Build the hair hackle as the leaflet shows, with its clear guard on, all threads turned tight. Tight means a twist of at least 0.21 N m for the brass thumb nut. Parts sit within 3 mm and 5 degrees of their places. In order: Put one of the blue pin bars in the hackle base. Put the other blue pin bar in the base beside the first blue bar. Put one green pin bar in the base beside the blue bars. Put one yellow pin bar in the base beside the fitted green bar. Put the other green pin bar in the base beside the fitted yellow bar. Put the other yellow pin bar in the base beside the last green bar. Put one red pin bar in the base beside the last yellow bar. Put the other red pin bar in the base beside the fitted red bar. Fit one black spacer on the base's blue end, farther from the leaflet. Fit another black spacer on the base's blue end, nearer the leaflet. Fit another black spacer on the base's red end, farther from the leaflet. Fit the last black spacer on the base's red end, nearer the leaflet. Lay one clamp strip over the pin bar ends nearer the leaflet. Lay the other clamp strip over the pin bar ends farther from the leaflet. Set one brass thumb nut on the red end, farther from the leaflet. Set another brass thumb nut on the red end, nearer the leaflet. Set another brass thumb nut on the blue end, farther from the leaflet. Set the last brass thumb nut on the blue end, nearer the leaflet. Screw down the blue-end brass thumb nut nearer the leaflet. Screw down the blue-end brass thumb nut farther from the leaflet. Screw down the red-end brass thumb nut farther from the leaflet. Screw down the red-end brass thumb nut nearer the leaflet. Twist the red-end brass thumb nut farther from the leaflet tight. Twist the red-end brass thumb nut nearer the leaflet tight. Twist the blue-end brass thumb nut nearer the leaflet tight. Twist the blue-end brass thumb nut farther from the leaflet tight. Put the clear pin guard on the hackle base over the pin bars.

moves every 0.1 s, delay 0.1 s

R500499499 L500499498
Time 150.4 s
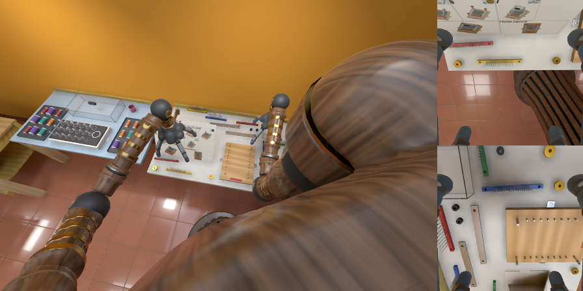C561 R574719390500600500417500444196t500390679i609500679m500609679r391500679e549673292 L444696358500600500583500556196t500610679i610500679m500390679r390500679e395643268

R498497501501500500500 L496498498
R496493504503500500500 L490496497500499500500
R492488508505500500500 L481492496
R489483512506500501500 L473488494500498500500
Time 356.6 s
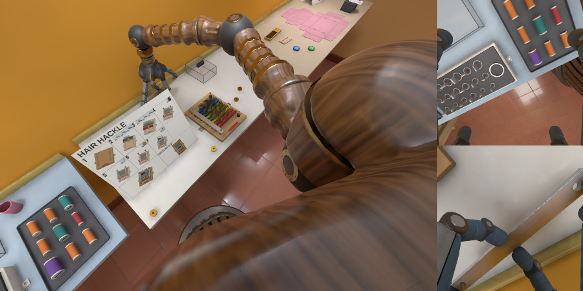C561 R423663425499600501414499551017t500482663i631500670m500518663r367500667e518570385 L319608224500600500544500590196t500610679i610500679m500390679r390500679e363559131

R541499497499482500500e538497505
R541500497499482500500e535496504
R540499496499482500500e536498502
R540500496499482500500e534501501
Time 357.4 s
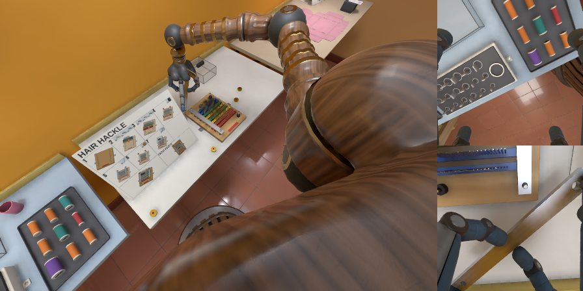C561 R458662422498600499400498496017t500482663i629500671m500518663r367500667e555567387 L319608224500600500544500590196t500610679i610500679m500390679r390500679e363559131

R540498497499483500500e531498495
R540499497499483500500e532500493
R540499497499482500500e531499492
R541500496499482500500e531499491
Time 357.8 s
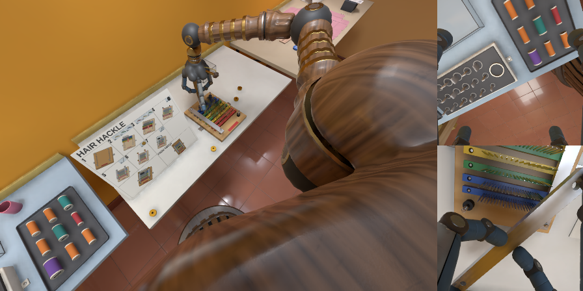C561 R475661420498600497405497468017t500482663i629500671m500518663r368500667e571565385 L319608224500600500544500590196t500610679i610500679m500390679r390500679e363559131

R540500496499482500500e529496491
R540499497499482500500
R540499497499483499500
R539499497499483499500
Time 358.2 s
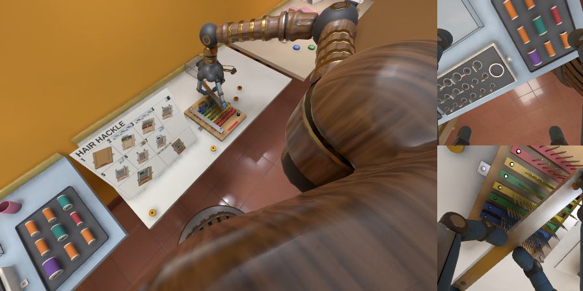C561 R493660419498600496418496443017t500482663i629500671m500518663r368500667e586562380 L319606224500600500544500590196t500610679i610500679m500390679r390500679e362558131

R534503496499485500500e521498490
R527506497499488500500
R515509499
R505511500
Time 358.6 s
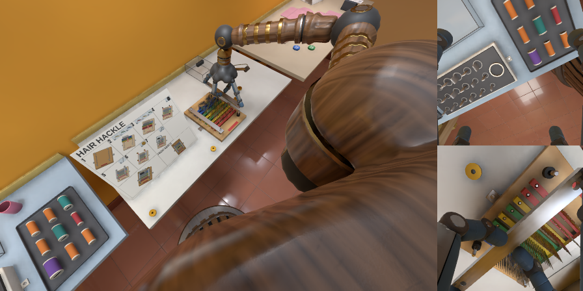C561 R507662418500600495434496425017t500482663i629500671m500518663r368500667e596562375 L318607224500600500544500590196t500610679i610500679m500390679r390500679e362558131

R501506500
hold
hold
R501499499500499500500
